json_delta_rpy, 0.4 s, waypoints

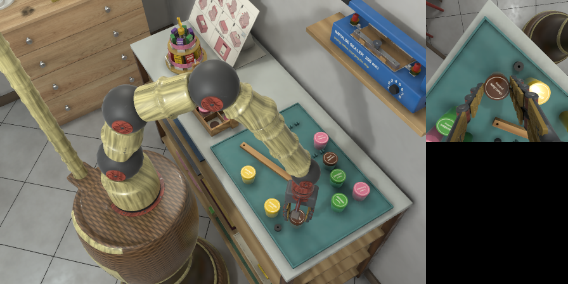R 308 -436 908, 1 0 -100, -33 94 -1, 52. Base. Camera -272 -652 2199, 42 40 -82, 60 -80 -8

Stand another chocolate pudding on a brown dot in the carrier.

{"arm": {"position": {"x": 108.6, "y": 101.9, "z": 47.4}, "rotation": {"roll": 0.2, "pitch": -0.2, "yaw": -4.3}, "grip": 0.36}, "base": {"forward": 0.0, "left": -0.1, "turn_left": 0.0}}
